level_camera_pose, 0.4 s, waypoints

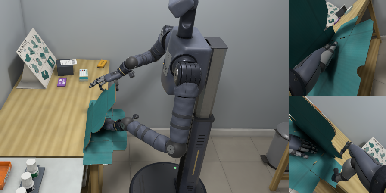R -150 942 1482, -18 98 -5, -95 -18 -27, 84, tips 15 16 107, 16 78 108, 4 153 102, -18 147 95, -38 123 85. L -132 1117 1317, -21 97 16, 75 26 -61, 30, tips 56 -104 74, 27 -143 97, 4 -154 101, -18 -145 98, -39 -121 87. Base. Camera 1880, 4 54 84, 100 -7 0
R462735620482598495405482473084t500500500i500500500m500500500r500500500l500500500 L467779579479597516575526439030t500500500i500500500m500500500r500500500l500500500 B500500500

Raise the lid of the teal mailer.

R443729619483598495405482473085m500500499r500501498 L468782579484598513576520438015t501500500i500502502m500513513r502503504l499498497
